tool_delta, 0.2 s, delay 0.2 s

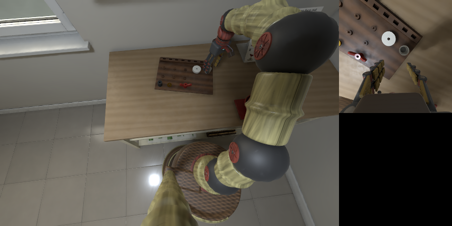R 262 650 560, 1 100 -1, 85 0 52, 70. Base. Camera 779, 0 93 36, 100 0 0

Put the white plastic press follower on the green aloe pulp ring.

R581476528500501500500 B500500500
